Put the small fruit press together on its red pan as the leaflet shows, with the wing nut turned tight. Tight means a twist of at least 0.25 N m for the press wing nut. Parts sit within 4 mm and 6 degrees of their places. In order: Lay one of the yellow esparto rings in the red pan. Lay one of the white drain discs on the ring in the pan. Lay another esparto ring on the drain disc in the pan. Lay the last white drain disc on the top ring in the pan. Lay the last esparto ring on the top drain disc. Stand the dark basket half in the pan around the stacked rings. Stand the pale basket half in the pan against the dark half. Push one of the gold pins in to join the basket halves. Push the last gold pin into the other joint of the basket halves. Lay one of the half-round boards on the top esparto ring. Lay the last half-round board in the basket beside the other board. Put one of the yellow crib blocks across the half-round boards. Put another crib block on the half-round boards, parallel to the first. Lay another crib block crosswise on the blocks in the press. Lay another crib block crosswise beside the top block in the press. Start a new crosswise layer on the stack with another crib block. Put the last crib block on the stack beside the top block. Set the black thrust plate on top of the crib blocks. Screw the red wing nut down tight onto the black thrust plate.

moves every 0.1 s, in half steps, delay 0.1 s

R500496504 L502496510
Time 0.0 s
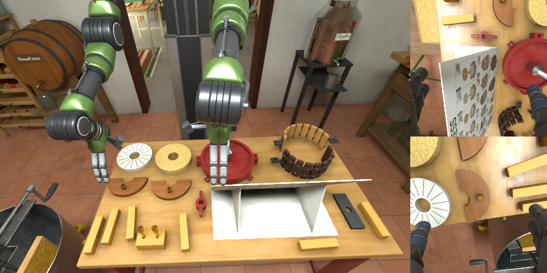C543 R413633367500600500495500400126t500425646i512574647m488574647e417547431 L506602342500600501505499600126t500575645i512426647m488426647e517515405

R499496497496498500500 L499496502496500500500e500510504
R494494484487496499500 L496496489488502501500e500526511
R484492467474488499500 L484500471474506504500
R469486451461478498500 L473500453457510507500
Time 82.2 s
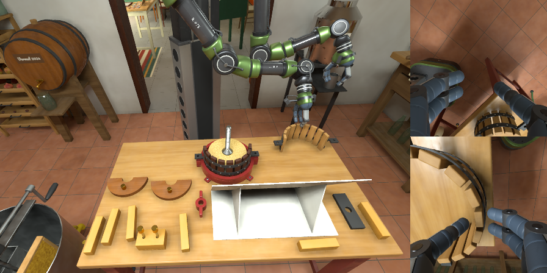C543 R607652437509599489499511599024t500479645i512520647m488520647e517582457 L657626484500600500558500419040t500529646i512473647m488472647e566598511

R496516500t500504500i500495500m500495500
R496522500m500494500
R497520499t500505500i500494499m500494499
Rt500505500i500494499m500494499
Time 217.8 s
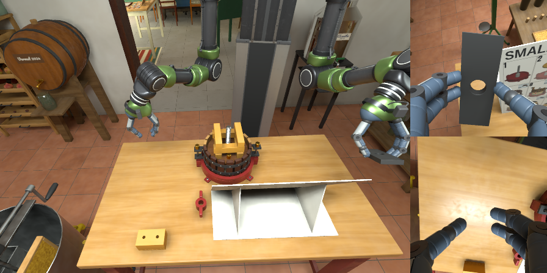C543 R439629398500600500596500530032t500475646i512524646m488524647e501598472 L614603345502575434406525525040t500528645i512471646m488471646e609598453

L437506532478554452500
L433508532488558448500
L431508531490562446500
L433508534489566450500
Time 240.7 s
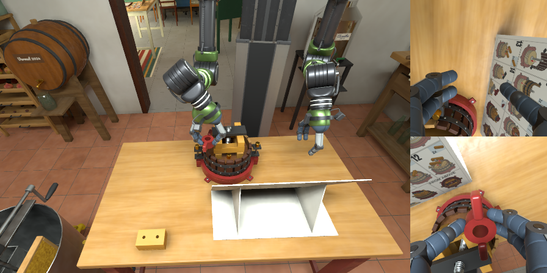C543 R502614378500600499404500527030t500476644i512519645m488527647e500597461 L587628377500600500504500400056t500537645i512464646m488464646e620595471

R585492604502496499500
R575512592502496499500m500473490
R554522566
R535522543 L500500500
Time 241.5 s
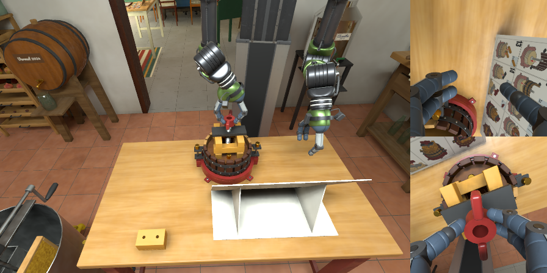C543 R519616399500600500403500524030t500476644i512519645m488526647e503598481 L587628377500600500504500400056t500537645i512464646m488464646e620595471

R500496500504500501500
R499496498505500503500
R497494493509502504500
R498492491511502505500
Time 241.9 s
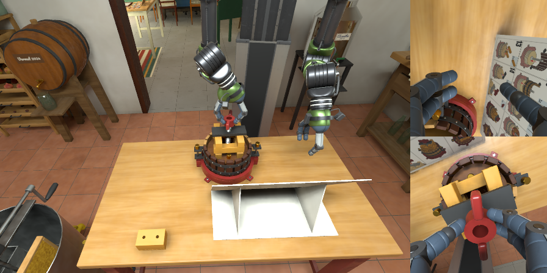C543 R519615399499600503403498524030t500476644i512519645m488526647e503598478 L587628377500600500504500400056t500537645i512464646m488464646e620595471

R498492491511504505500
R499494494507502504500
hold
R502496500502500500500
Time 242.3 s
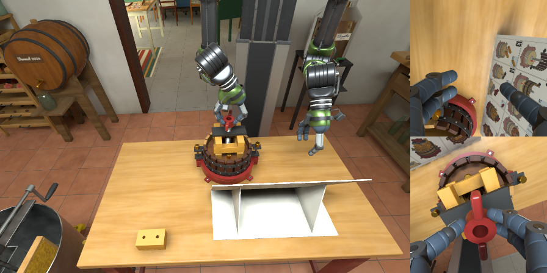C543 R519615397497600508404495526030t500476644i512519645m488526647e503598473 L587628377500600500504500400056t500537645i512464646m488464646e620595471

hold
hold
Rt500524491i500486496m500472489
R500498502
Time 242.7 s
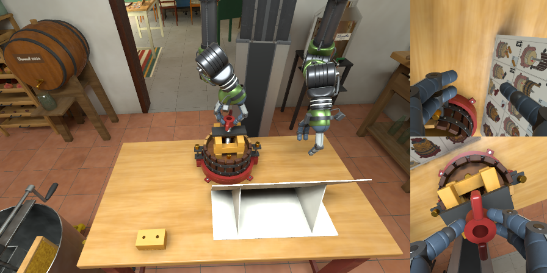C543 R519615397497600509404494526030t500476644i512519645m488526647e503598473 L587628377500600500504500400056t500537645i512464646m488464646e620595471

R500500502
R499504504
R499508504
R499512504
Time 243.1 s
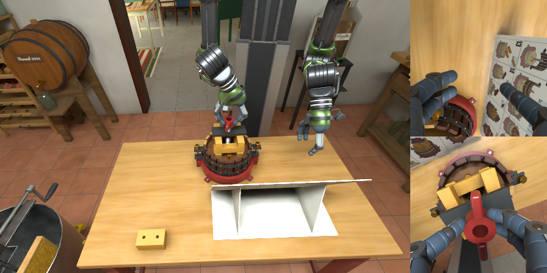C543 R519616397497600509404495526030t500476644i512519646m488526647e503598474 L587628377500600500504500400056t500537645i512464646m488464646e620595471

R500512502
R501510502502502500500
R500506502502512500500
R498502501500524500500
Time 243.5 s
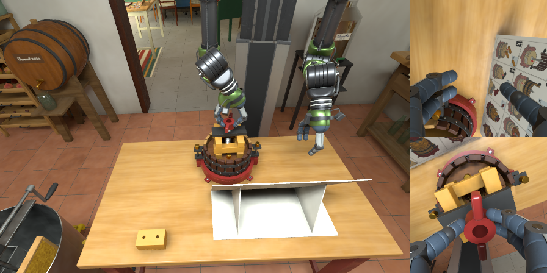C543 R519618397497599509404494528030t500476644i512518646m488526647e503598475 L587628377500600500504500400056t500537645i512464646m488464646e620595471

R495502503500534500500
R495502503500540500500
R495502503500544502500
R495502503500546502500i500488496
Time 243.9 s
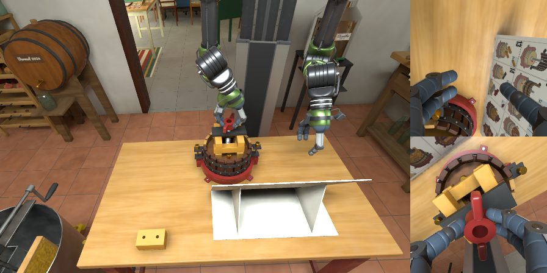C543 R518618397499599510413494549029t500476644i512518646m488526647e503598478 L587628377500600500504500400056t500537645i512464646m488464646e620595471

R495500503500546500500
R495500503500546500500
R495500503500546500500
R495500503500544500500
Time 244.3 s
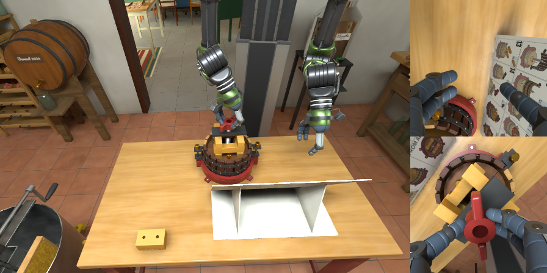C543 R518618397501599510430494571030t500476644i512518646m488526647e503598482 L587628377500600500504500400056t500537645i512464646m488464646e620595471

R497500503500542500500
R497500503500538500500
R497496503500526500500
R498492501
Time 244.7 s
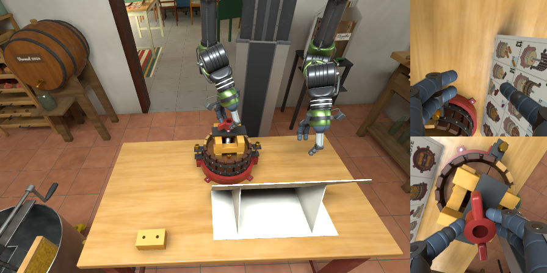C543 R517618398504599510448494585030t500476644i512518646m488526647e502598486 L587628377500600500504500400056t500537645i512464646m488464646e620595471

R500492502
R500492502
hold
Rm500472488
hold
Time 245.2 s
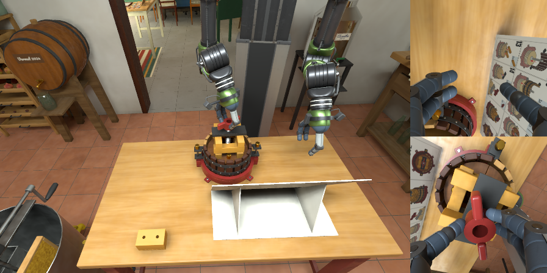C543 R517618398504599509450494586030t500475644i512518646m488526647e502598486 L587628377500600500504500400056t500537645i512464646m488464646e620595471

R500494502t500519494i500491497m500478492
R500496502t500507498i500497499m500492498
R498496501500498500500t500499500i500501500m500501500
R488494506502488500500t500498500i500502500m500502500
R475494509504474501500t500497500i500503500m500503500
R461494509504466499500t500497500i500504500m500504500
R446498510507464497500t500489500i500517501m500511500
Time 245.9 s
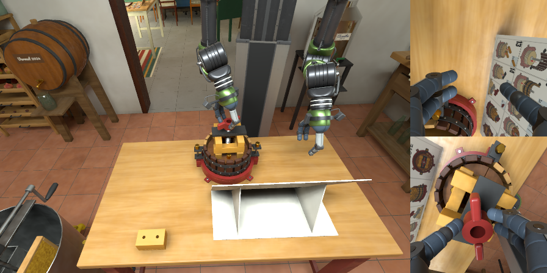C543 R515617398503599511442493581039t500469645i512521646m488529647e503598484 L587628377500600500504500400056t500537645i512464646m488464646e620595471

R436498510507462497500t500479500i500524501m500518500
R430498510506464499500t500469499i500529501m500524500
R426498526504476499500t500472499i500529499m500527499
R427498549t500476500i500529499m500527499
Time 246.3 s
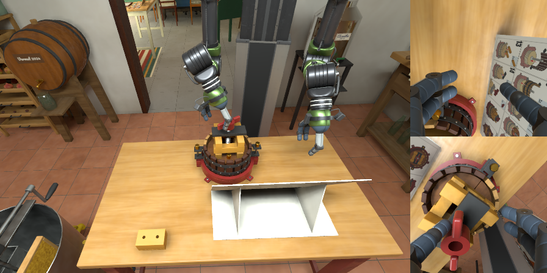C543 R503617400501599515425491566089t500443645i512548648m488550648e504598479 L587628377500600500504500400056t500537645i512464646m488464646e620595471

R445500576502496500500t500488501i500521499m500516500
R474500593t500494500i500512499m500511499
R515500594t500499501m500504500
R549500581
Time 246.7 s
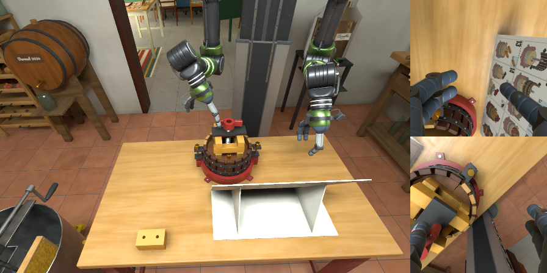C543 R495617413501599515423491563126t500424645i512573646m488573647e509597491 L587628377500600500504500400056t500537645i512464646m488464646e620595471

R579500549i500501500
R591502515
R586502473
R567502440
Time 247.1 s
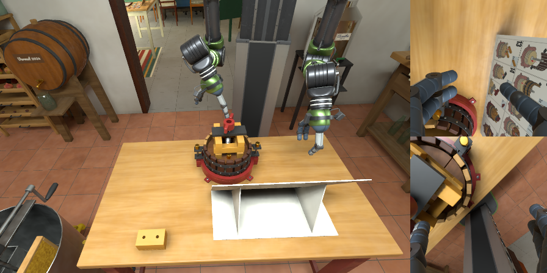C543 R508617420500599516423490563126t500425646i512574646m488574647e506595500 L587628378500600500504500400056t500537645i512464646m488464646e620595471

R535500414t500499499
R499500407
R457500420
R427500444
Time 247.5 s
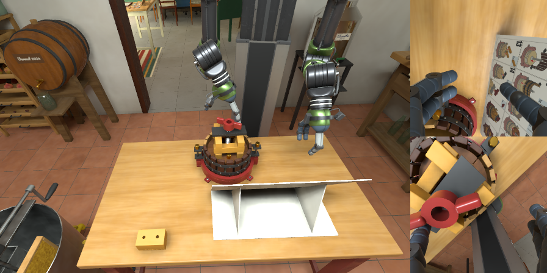C543 R513617406500599516423490563126t500425646i512574646m488574647e504598484 L587628377500600500504500400056t500537645i512464646m488464646e620595471

R411500483
R409502520
R429502559t500501500
R456502584
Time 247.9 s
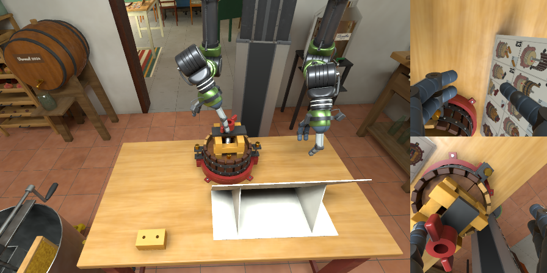C543 R498618403501599516423491563126t500423645i512574646m488574647e505598482 L587628377500600500504500400056t500537645i512464646m488464646e620595471

R497500594
R535500588t500502501
R567500563t500502501
R587502533t500502501
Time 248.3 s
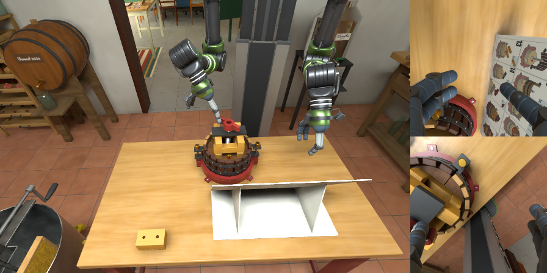C543 R498618418501599515423491563126t500424645i512574646m488574647e510596497 L587628377500600500504500400056t500537645i512464646m488464646e620595471

R589502490
R578500455
R551500424
R518500408
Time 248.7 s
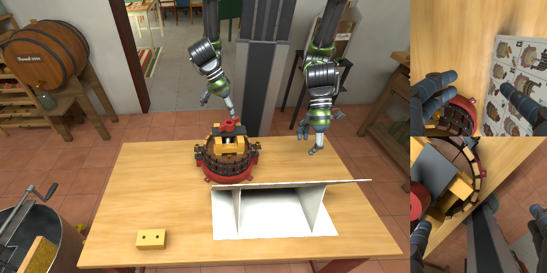C543 R513618416500599516423490563126t500427646i512574646m488574647e504596495 L587628378500600500504500400056t500537645i512464646m488464646e620595471

R475500412t500498499
R440500431
R416502466t500498499
R407502503
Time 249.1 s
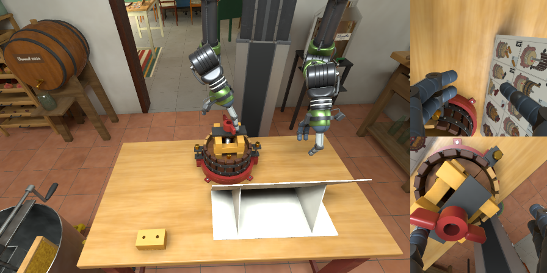C543 R508618402501599516423490563126t500425645i512574646m488574647e504598480 L587628377500600500504500400056t500537645i512464646m488464646e620595471

R418502544
R441500575
R481500592
R517500592t500501501
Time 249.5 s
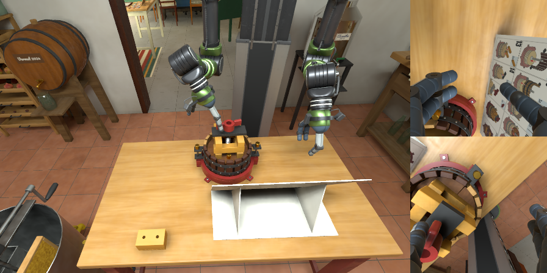C543 R495619409502599515423491563126t500423645i512574646m488574647e507598488 L587628377500600500504500400056t500537645i512464646m488464646e620595471

R554500574t500502501
R579500549
R590502509t500502501
R587502471
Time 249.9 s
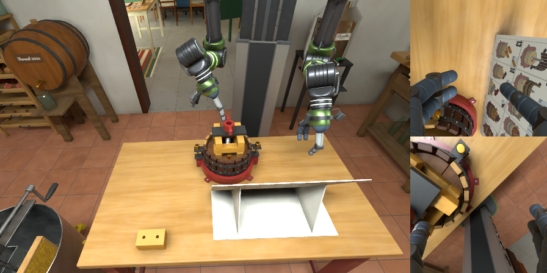C543 R504619421500599516423490563126t500426646i512574646m488574647e508595501 L587628378500600500504500400056t500537645i512464646m488464646e620595471

R565502435
R535500414t500498499
R493500408t500497499
R455500420t500497499
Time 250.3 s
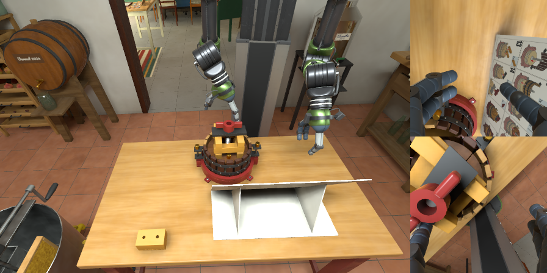C543 R514619410500599516423490563126t500427646i512574646m488574647e503598488 L587628378500600500504500400056t500537645i512464646m488464646e620595471

R424502449t500497499
R409502485
R412500527
R428500561
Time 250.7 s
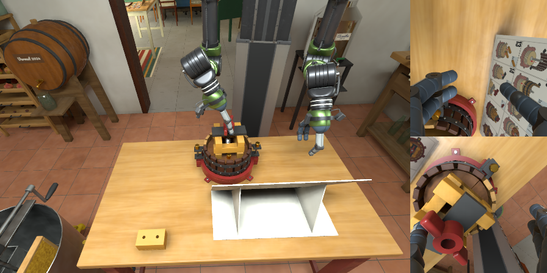C543 R502620401501599516423491563126t500423645i512574646m488574647e504598481 L587628377500600500504500400056t500537645i512464646m488464646e620595471

R463500586t500502500
R499502594
R540500585t500503501
R569500563
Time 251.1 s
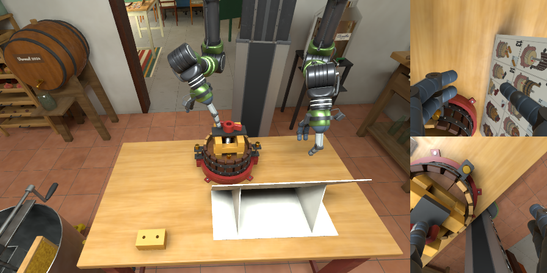C543 R496620415501599515423491563126t500424645i512574646m488574647e510596495 L587628377500600500504500400056t500537645i512464646m488464646e620595471

R589500525
R591502488
R573502449
R549502423
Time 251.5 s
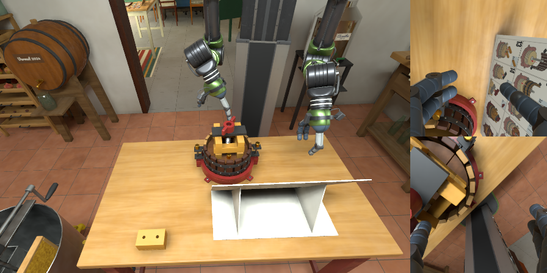C543 R510620419500599516423490563126t500427646i512574646m488574647e505595499 L587628378500600500504500400056t500537645i512464646m488464646e620595471

R509500408t500498499
R475500412
R450500435t500497499
R439500463
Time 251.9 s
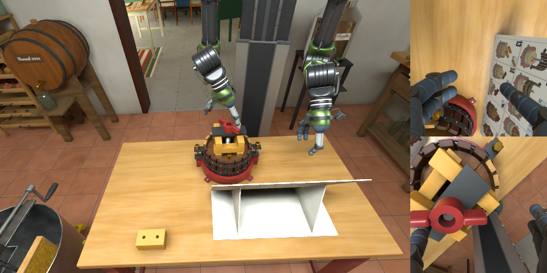C543 R512620404501599516423490563126t500426646i512574646m488574647e504598483 L587628377500600500504500400056t500537645i512464646m488464646e620595471

R441500488
R450500503
R462500512
R471500512t500503502
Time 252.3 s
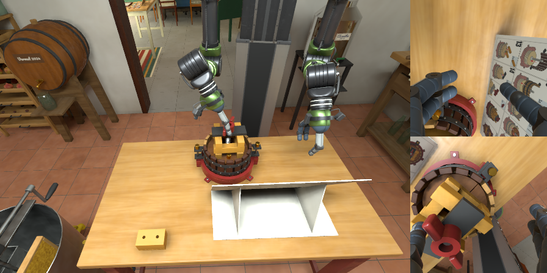C543 R502620401501599516423491563126t500421644i512574646m488574647e504598480 L587628377500600500504500400056t500537645i512464646m488464646e620595471

R479500511t500505503
R483500510t500508504
Rt500511505
Rt500513505
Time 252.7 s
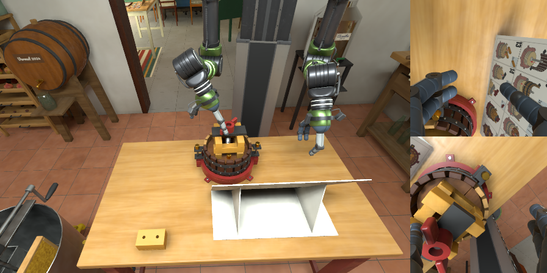C543 R499620402501599516422491562126t500417642i512574646m488574647e504598481 L587628377500600500504500400056t500537645i512464646m488464646e620595471

Rt500514505
Rt500514505
Rt500514505
Rt500514505
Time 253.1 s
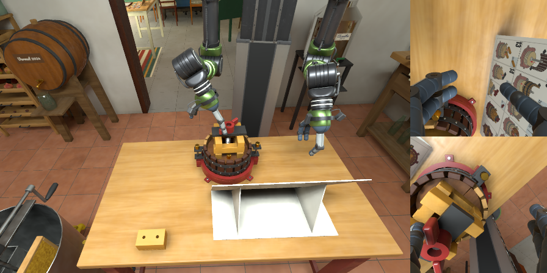C543 R499620402501599516422491562126t500421643i512574646m488574647e504598481 L587629377500600500504500400056t500537645i512464646m488464646e620595471

R495500505t500514506
R504500499t500514506
R514498493
R514490493t500513505
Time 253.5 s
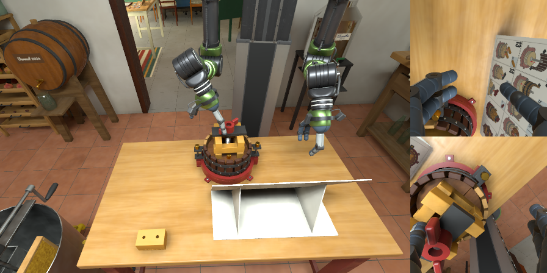C543 R500620401501599515423491563126t500426646i512574646m488574647e504598480 L587628377500600500504500400056t500537645i512464646m488464646e620595471

R507480496
R496468493t500505502
R487460485496502501500t500502501
R467472464494500501500t500500499
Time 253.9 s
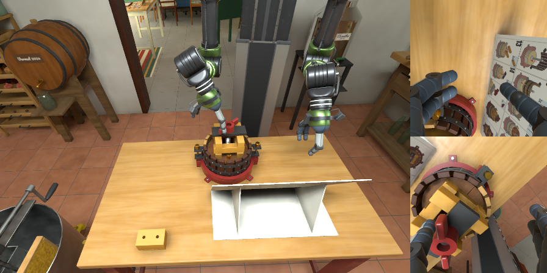C543 R501616399501599516423491563124t500434649i512574646m488574647e503598476 L587628377500600500504500400056t500537645i512464646m488464646e620595471

R448492441492500500500t500497498
R429518418492500500500t500492497
R418536403490500500500t500492497
R412546395487500501500t500494498
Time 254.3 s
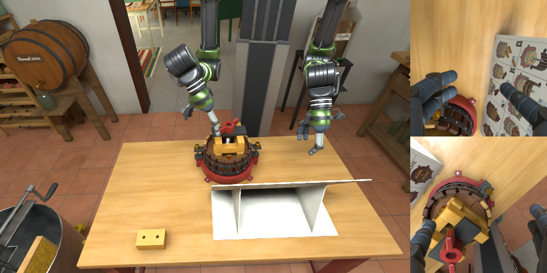C543 R491616388501599511423494564126t500429647i512574646m488574647e499598465 L587628377500600500504500400056t500537645i512464646m488464646e620595471

R410548393487500501500
R415546398487500503500
R423542408487500503500
R440532431489500502500
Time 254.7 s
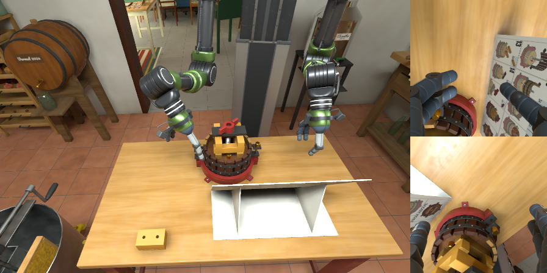C543 R475625369501600505423498564126t500425645i512574646m488574647e493595452 L587628377500600500504500400056t500537645i512464646m488464646e620595471

R458522451491500502500
R479510477
hold
R500498500
